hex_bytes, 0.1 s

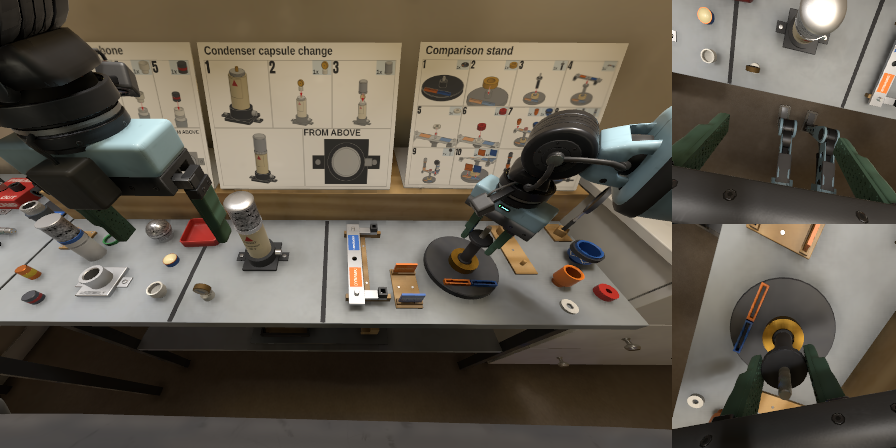R 287 359 272, -1 100 1, -60 -2 80, 41. L -195 204 169, 0 100 0, 100 0 -2, 110. Base. Head 1 49. Camera 465, 0 75 66, 100 0 0

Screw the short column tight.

8067FA7FF806800A9AAE7800800800800800800000800800800800800
